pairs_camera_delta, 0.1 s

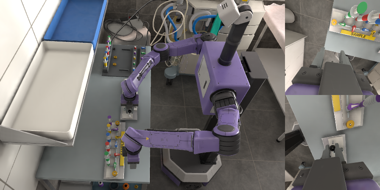R -73 88 1315, -4 63 78, -100 -2 -4, 19. L -43 297 1041, -4 63 77, -5 -78 63, 50. Camera 1159, 4 -63 -78

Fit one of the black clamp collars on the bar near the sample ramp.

R: position x=+0 y=+3 z=+3 rotation rx=+0.1 ry=+0.0 rz=+0.0 grip=-19 | L: position x=+0 y=+1 z=+0
